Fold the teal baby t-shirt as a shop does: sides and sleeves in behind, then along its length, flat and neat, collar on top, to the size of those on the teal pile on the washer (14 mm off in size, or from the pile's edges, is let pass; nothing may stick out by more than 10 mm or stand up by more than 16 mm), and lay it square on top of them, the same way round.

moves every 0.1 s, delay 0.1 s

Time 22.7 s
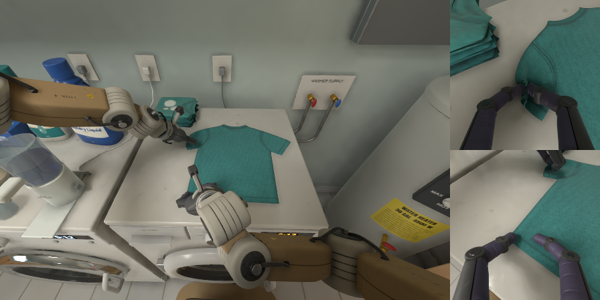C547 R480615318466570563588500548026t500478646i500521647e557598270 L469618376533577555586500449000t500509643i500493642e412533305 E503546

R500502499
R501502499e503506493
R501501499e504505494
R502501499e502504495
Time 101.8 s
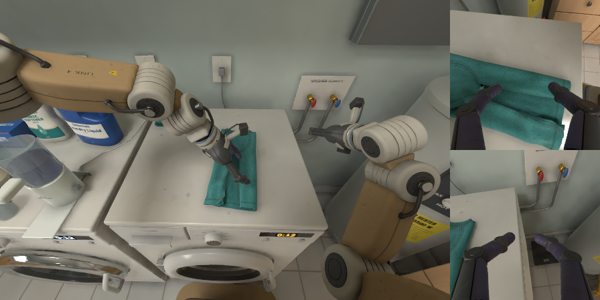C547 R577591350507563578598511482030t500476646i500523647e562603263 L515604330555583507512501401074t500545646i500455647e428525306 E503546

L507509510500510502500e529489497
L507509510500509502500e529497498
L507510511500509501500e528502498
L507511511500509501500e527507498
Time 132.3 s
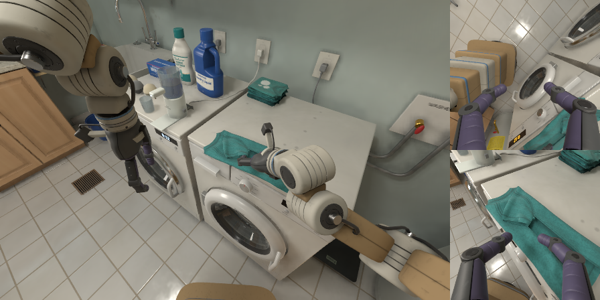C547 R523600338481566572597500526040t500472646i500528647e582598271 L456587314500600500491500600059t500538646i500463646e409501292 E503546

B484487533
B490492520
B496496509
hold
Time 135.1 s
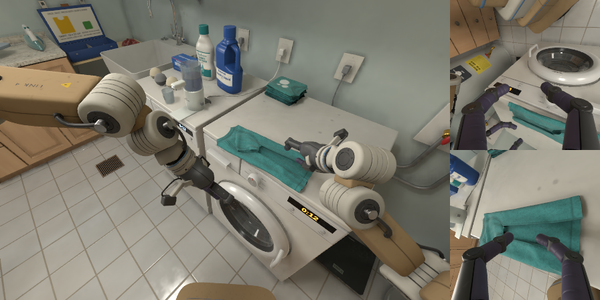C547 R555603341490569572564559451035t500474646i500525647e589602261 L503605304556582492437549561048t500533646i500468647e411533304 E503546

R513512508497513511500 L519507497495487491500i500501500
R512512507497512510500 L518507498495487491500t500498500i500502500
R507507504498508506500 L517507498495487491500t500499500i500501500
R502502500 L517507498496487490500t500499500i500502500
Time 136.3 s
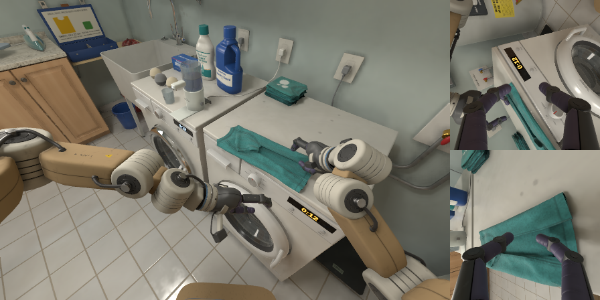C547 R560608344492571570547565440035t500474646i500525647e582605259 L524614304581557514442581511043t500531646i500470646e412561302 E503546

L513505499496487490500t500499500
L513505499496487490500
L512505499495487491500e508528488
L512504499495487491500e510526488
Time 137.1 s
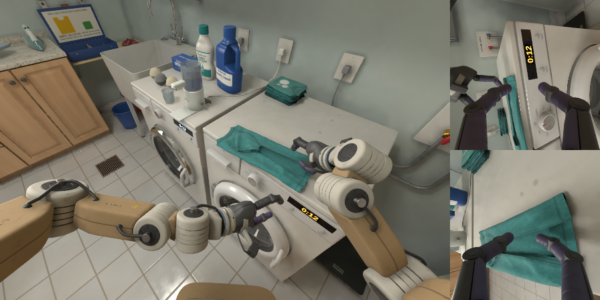C547 R560608344492571570547565440035t500474646i500525647e582605260 L535618305584539538466592479042t500529646i500471646e418585292 E503546

L510504501495486491500t500499500
L509504501495486491500
L508503501496486490500
L507502501496488491500
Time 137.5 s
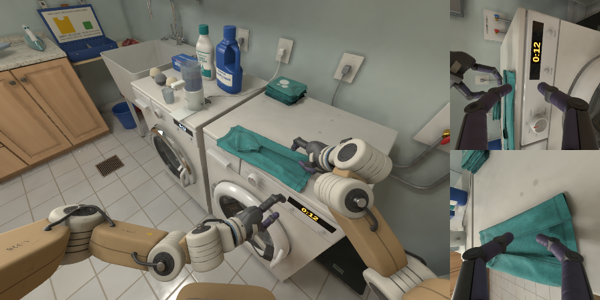C547 R560608344492571570547565440035t500474646i500525647e582605260 L539620306580532551483593467040t500528646i500472646e425596283 E503546

L504501500498492494500
hold
hold
L500498499500500500500
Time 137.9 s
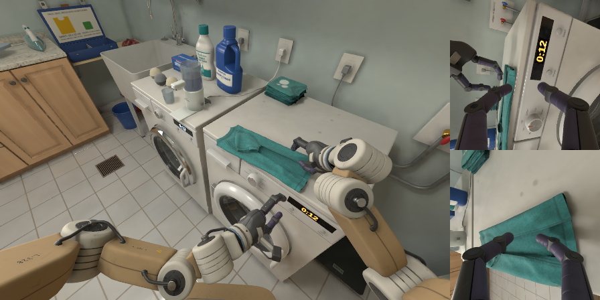C547 R560608345492571570547565440035t500474646i500525647e582605260 L540621307577529557493593463040t500528646i500472646e430601277 E503546

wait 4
R499498499 L499499499
R498498499 L498499499
hold
hold
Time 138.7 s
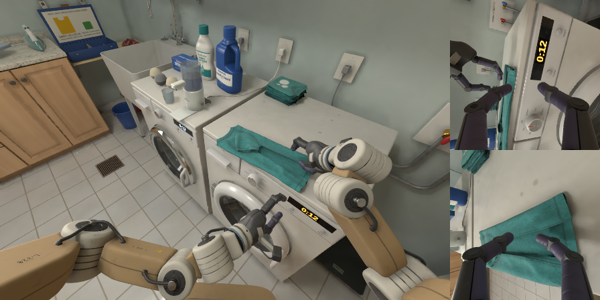C547 R560608345492571570547565440035t500474646i500525647e582605260 L540621307577529557493593463040t500528646i500472646e430601277 E503546

hold
R499499499
R499501499
R499504499501500500500
R500505499
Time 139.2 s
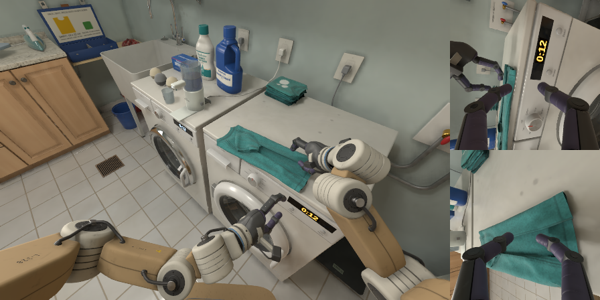C547 R560609345492570571546565440035t500474646i500525647e580605259 L540621307577529557493593463040t500528646i500472646e430601277 E503546

R499505498
R499503498500501500500
R499503499
R500502499
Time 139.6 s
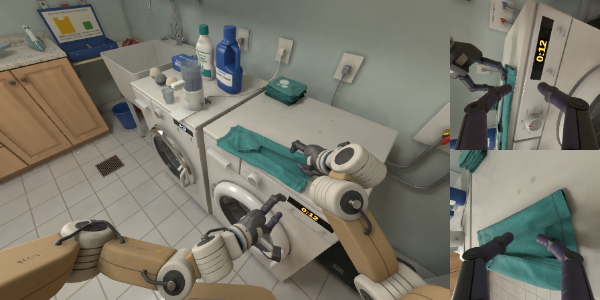C547 R560612345492570571546565440035t500474646i500525647e577607257 L540621307577529557493593463040t500528646i500472646e430601277 E503546

R500501499
R499501499
R499501499
R499501498
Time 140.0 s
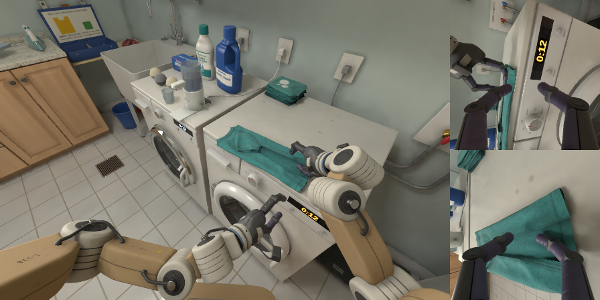C547 R560613345492570571546566440035t500474646i500525647e575607256 L540621307577529557493593463040t500528646i500472646e430601277 E503546

R500501498
R500501499
R499500499
R499500499
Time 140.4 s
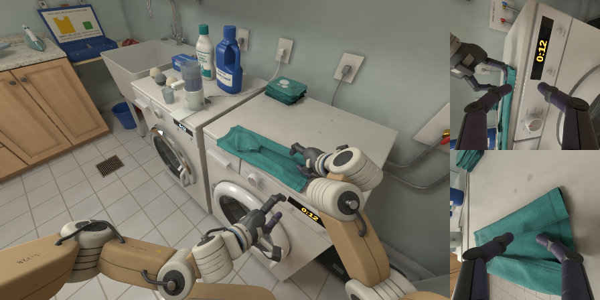C547 R560614345492570571546566440035t500474646i500525647e573608255 L540621307577529557493593463040t500528646i500472646e430601277 E503546

R500500499
Ri500501500
R499498499
hold
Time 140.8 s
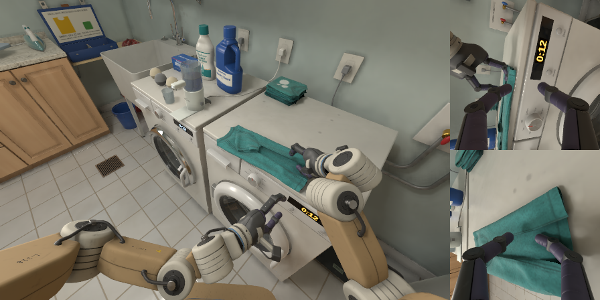C547 R560614345492570571546565440033t500474646i500524646e572608255 L540621307577529557493593463040t500528646i500472646e430601277 E503546

Ri500503501
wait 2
Ri500503501
Rt500501500
R498498497
R497499495
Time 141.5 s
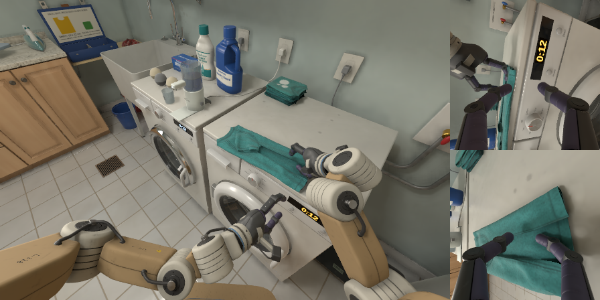C547 R560614345492570571546565440034t500474646i500525647e572608255 L540621307577529557493593463040t500528646i500472646e430601277 E503546

R497499494
R496498493
R496498493
R495498492
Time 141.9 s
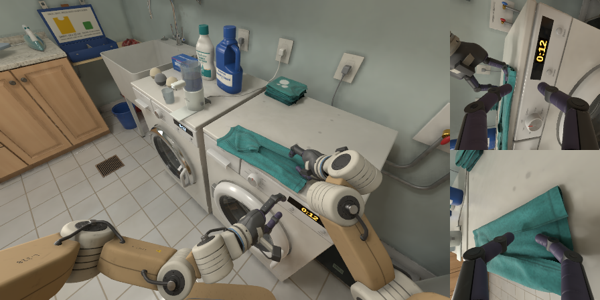C547 R559614343492570571546565440033t500475646i500524647e577608255 L540621307577529557493593463040t500528646i500472646e430601277 E503546

R495498492
R496498493
R497499495i500504500
R497499496
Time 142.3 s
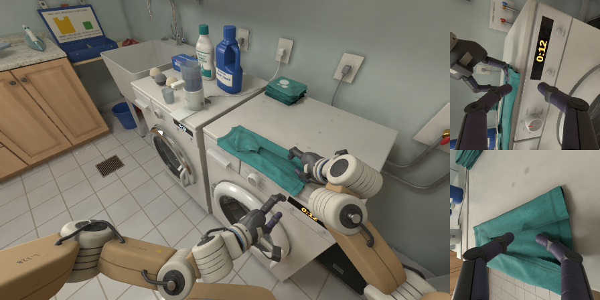C547 R558614340492570571546565440033t500475646i500524647e582607254 L540621307577529557493593463040t500528646i500472646e430601277 E503546

hold
R499498498
hold
hold
Ri500504501
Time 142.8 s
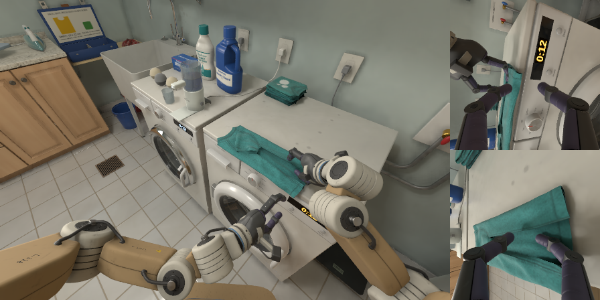C547 R557614340492570571546565440033t500475646i500525646e583607254 L540621307577529557493593463040t500528646i500472646e430601277 E503546

hold
L500499501
L502499503
Ri500504502 L503498504
L502498504
L502498504
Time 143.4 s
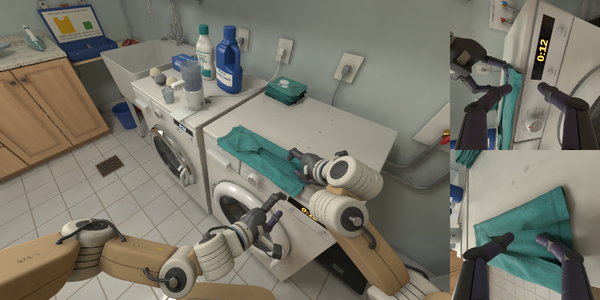C547 R557614340492570571546565440033t500475646i500525647e583607254 L541621309577529557493593463040t500528646i500472646e431600278 E503546

Ri500505501 L502499504
L503498505
L503499504
L503499504
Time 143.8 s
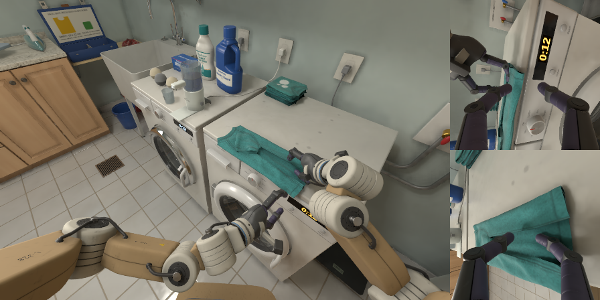C547 R557614340492570571546565440033t500475646i500525647e583607254 L542620311577529557493593463040t500528646i500472646e432600279 E503546

L502499504
L503499504
L503499503
L503499504
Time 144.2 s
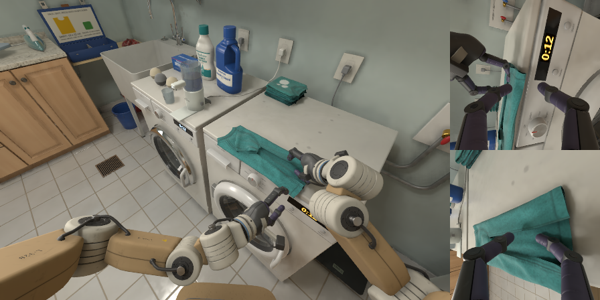C547 R557614340492570571546565440033t500475646i500525647e583607254 L544621313577529557493593463040t500528646i500472646e433599279 E503546

L503499504
L503499504
L503498503
Ri500505500 L503498504
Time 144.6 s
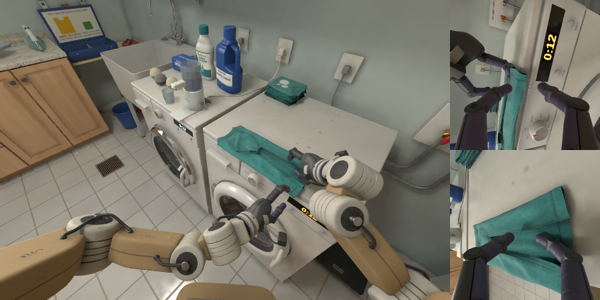C547 R557614340492570571546565440033t500475646i500525647e583607254 L545621315577529557493593463040t500528646i500472646e434599280 E503546

L503499504
L503499504
Ri500505501 L503498504
L503498503
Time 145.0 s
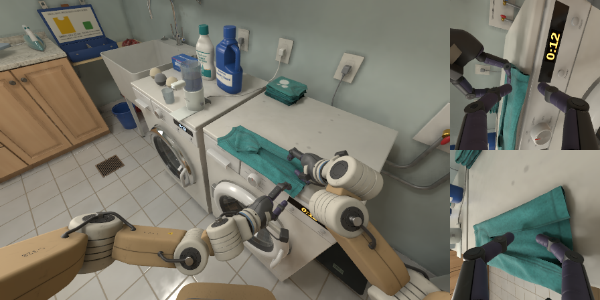C547 R557614340492570571546565440034t500475646i500525646e583607254 L547621317577529557493593463040t500528646i500472646e436598280 E503546

L503498503
L503499504
L503499504
L503498503
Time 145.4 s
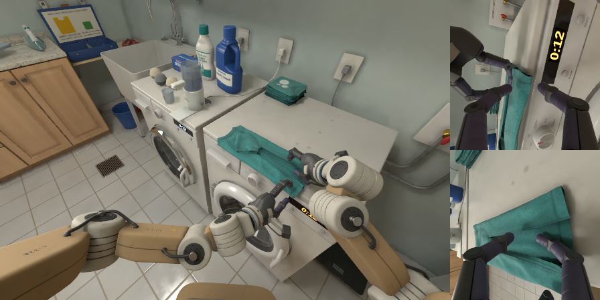C547 R557614340492570571546565440034t500475646i500525646e583607254 L548621318577529557493593463040t500528646i500472646e437598281 E503546

L503497503
L503497504
L503497504t500498500i500501500e504495505
Ri500505502 L503496502t500497499i500504499
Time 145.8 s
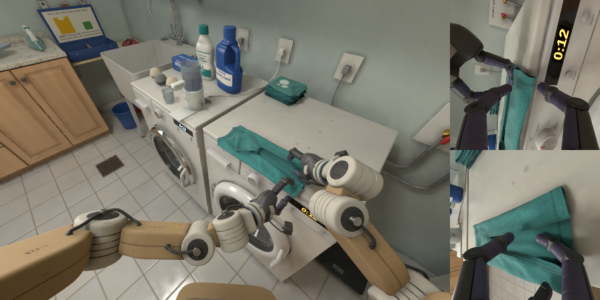C547 R557614340492570571546565440034t500475646i500525646e583607254 L550620321577529557493593463040t500528646i500472646e439596282 E503546

L502494501t500492498i500510498
L501493500t500497500i500503500
L500493499t500492498i500510497
L499493499t500500501i500500501
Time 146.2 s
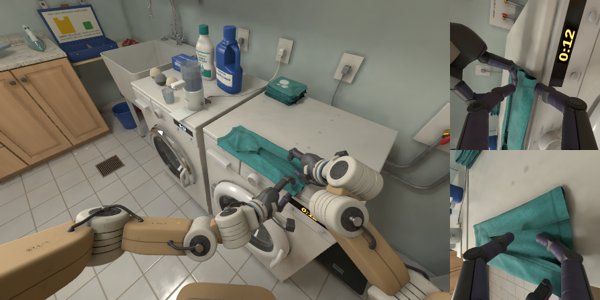C547 R557614340492570571546565440033t500475646i500525647e583607254 L551618321577529557493593463028t500522645i500478646e439596283 E503546

L499493499t500496499i500507499
L500493499t500502501i500498502
L501493500t500496499i500505499
L502493501t500502501i500498501
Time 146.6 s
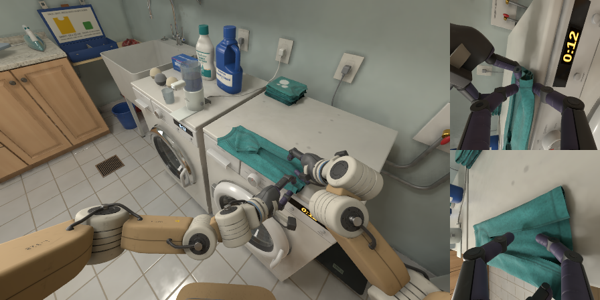C547 R557614340492570571546565440033t500475646i500525647e583607254 L551616321577529557493593463021t500520645i500482646e439595283 E503546

L502493501t500496499i500507498
L502494502t500502501i500498501
Ri500506501 L502496502t500495499i500507498
Lt500500501i500500501
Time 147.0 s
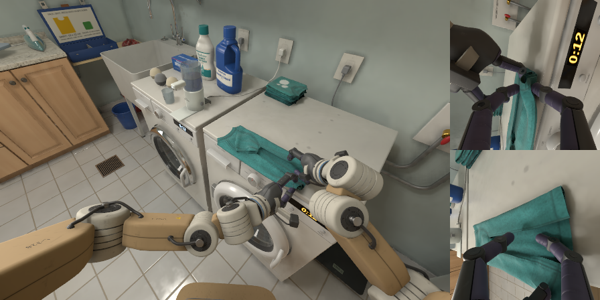C547 R557614340492570571546565440033t500475646i500525647e583607254 L552614322577529557493593463016t500518645i500485645e440594284 E503546

L500498499t500496499i500506499
Lt500494498i500509497
Lt500495498i500506498
Lt500499500i500501500
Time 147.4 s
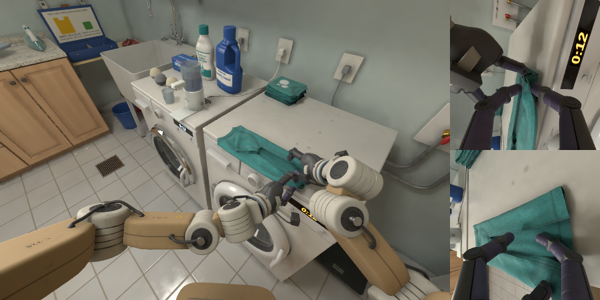C547 R557614340492570571546565440033t500475646i500525647e583607254 L552614322577529557493593463004t500513644i500492643e440594284 E503546

Lt500501501i500498502
Ri500506500 Lt500502502i500497502
Lt500501501
hold
Li500499501
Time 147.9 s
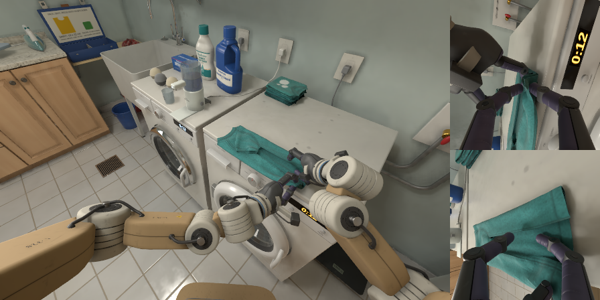C547 R557614340492570571546565440034t500475646i500525646e583607254 L552614322577529557493593463008t500514645i500489645e440594284 E503546

Ri500505501 Lt500499500
R500494499 Lt500495498i500507497
R501490499 Lt500489496i500515493
R503488499 Lt500487495i500519491
R505489499500499500500t500499500i500498500
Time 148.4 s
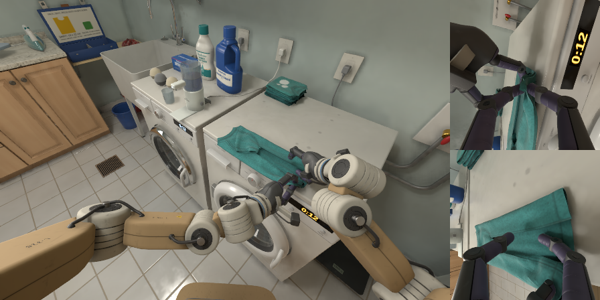C547 R558612340492570571546565440038t500475646i500529647e585606255 L552614322577529557493593463000t500510644i500493644e440594284 E503546

R507491497500499502500i500496500 Lt500489495
R510492496500500503500 Lt500488495i500517492
R514494493500501505500
R518495490500502506500
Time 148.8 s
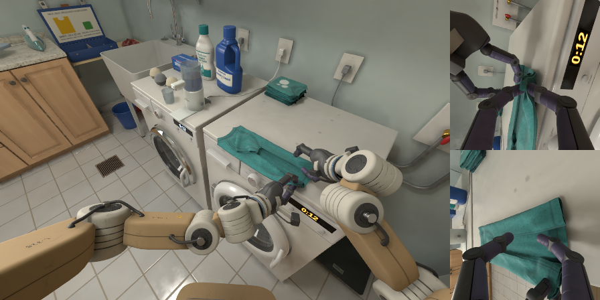C547 R562609339490570570544567440036t500474646i500526647e585606256 L552614322577529557493593463000t500510645i500493645e440594284 E503546

R519497489499502506500e491506491 L498496499500500498500i500518491
R518498490499501504500e489506491 L497492500500500496500t500488494
R515501490e487506491 L496489501499499493500
R513503491 L496487501499499492500
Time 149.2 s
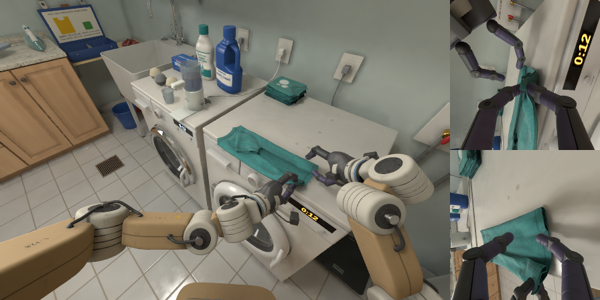C547 R569609335485570570538570439035t500474646i500526647e582608251 L552612323578526557496593463000t500510645i500493645e439594284 E503546

R511506492 L496486501499500492500
R510509492 L496486501499500491500
R506506494 L496486500499500491500
L495487500499500491500
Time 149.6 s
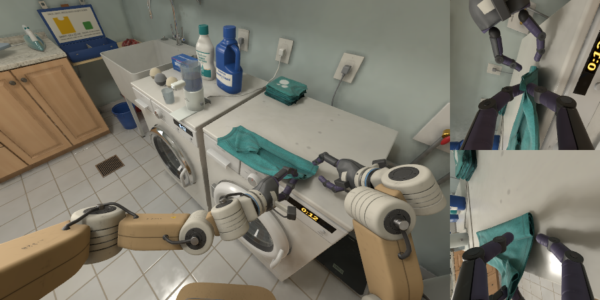C547 R574612331485570570538570439035t500474646i500526647e578611247 L551607323580518557508592461000t500510645i500493645e437595283 E503546

L496488501499500493500
L497490501499499494500e498499501
L498493500500499496500
L499497499500500498500
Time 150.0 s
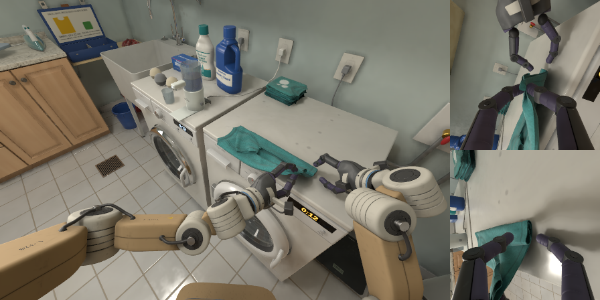C547 R574612331485570570538569439035t500474646i500526647e577611247 L549602324581511557517590459000t500510645i500493645e436596283 E503546

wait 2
L499498499
R498498499i500499500
R496498498
R494499496500500501500
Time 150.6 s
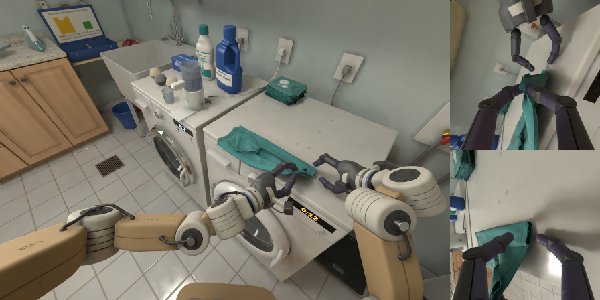C547 R574612331485570570538569439035t500474646i500526647e577611247 L549602324581511557517589459000t500510645i500493645e435596283 E503546

R494499496
R494499496
R494498496
R494499496
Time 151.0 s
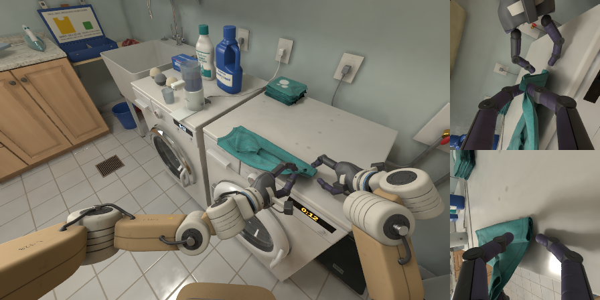C547 R572613330485570570537570439034t500474646i500525647e578611245 L549602324581511557517590459000t500510645i500493645e435596283 E503546

R494499496
R493499496
R493498496
R494498497
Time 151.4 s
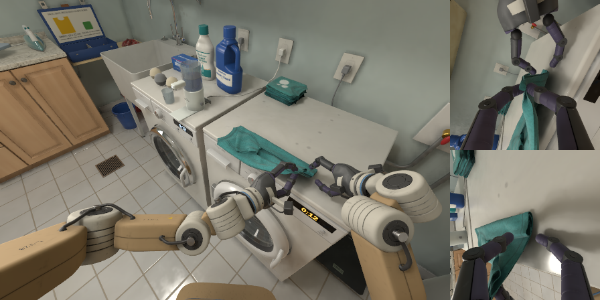C547 R570613329485570570537570439034t500474646i500525647e579612243 L549602324581511557517590459000t500510645i500493645e435596283 E503546

R494499497
R493499497
R493499498
R494498499
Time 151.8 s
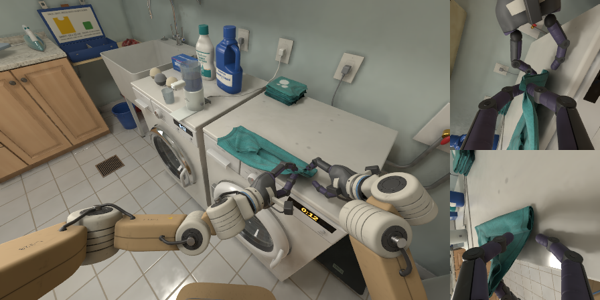C547 R568613328485570570537570439034t500474646i500525647e579612243 L549602324581511557517590459000t500510645i500493645e435596283 E503546

R493498499
R493498499
R493499499
R493499500
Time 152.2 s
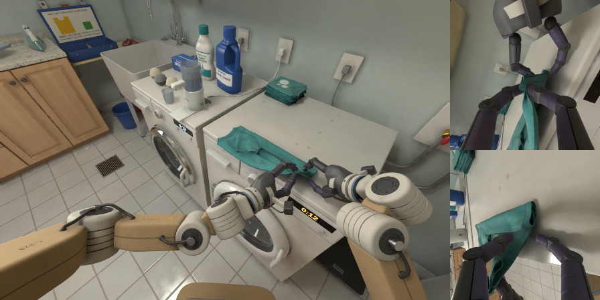C547 R565613328485570570537570439034t500474646i500525647e580612242 L549602324581511557517590459000t500510645i500493645e435596283 E503546

R494499501
R495498503
R495498503
R494498503
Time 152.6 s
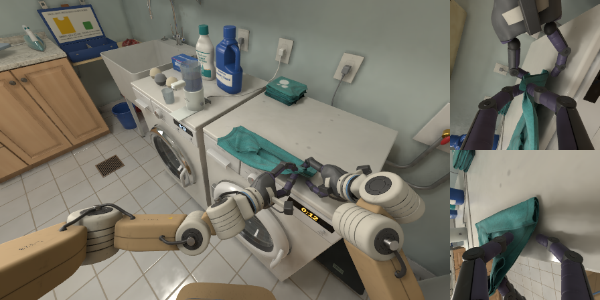C547 R563613329485570570537570439034t500474646i500525647e579612243 L549602324581511557517590459000t500510645i500493645e435596283 E503546

R495498503
R496498504
R496498504
R496498504
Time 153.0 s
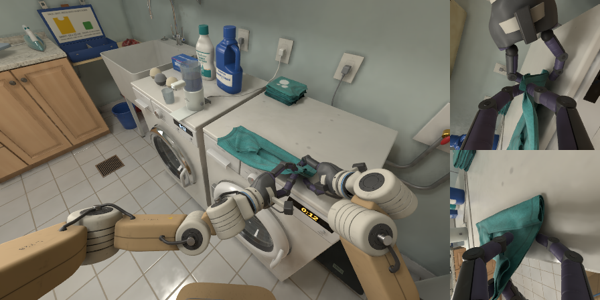C547 R561613331485570570537570439034t500474646i500525647e578611245 L549602324581511557517590459000t500510645i500493645e435596283 E503546

R496497504
R498497504
R500497504
R501497504
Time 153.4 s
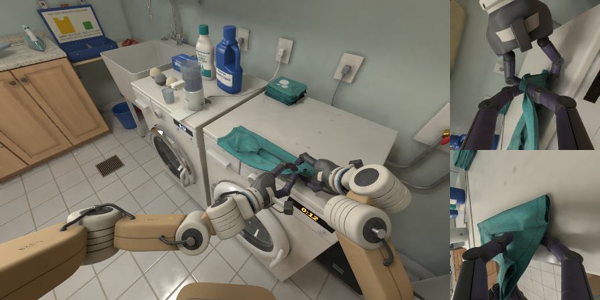C547 R561613333485570570537570439034t500474646i500525647e577611247 L549602324581511557517590459000t500510645i500493645e435596283 E503546

R502497504
R503497504
R503497503
R503496503
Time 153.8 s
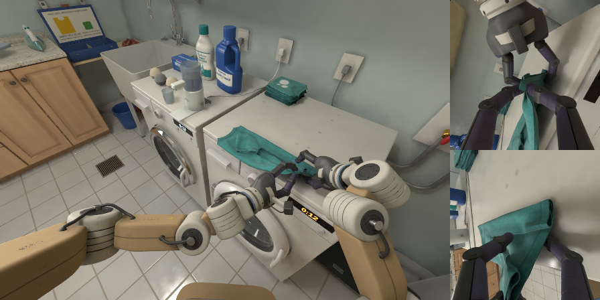C547 R562612336485570570537570439034t500474646i500525647e574610249 L549602324581511557517590459000t500510645i500493645e435596283 E503546

R503496503
R504497503
R504497503500501500500
R503496502
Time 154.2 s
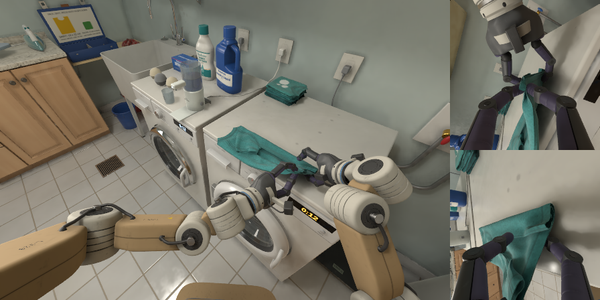C547 R564612337485570570537570439034t500474646i500525647e573610250 L549602324581511557517590459000t500510645i500493645e435596283 E503546

R504496502501501499500
R504497502
R503497503501501499500
R503496503
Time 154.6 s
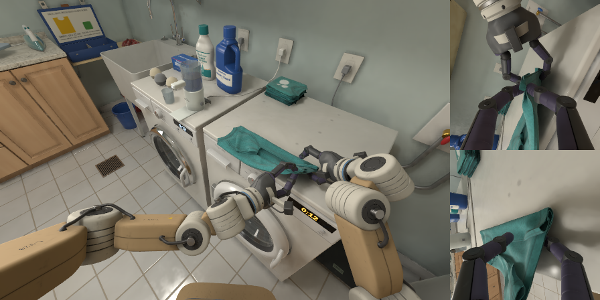C547 R565611338486569571537570439034t500474646i500525647e573610251 L549602324581511557517590459000t500510645i500493645e435596283 E503546

R503496503501501500500
R503497502501501500500
R503497502
R503496503501501499500
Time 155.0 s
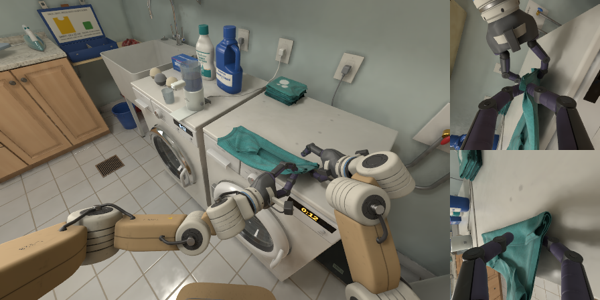C547 R567610340487569572536571439034t500474646i500525647e571609253 L549602324581511557517590459000t500510645i500493645e435596283 E503546

R503496503
R503496503501501499500
R503496502
hold
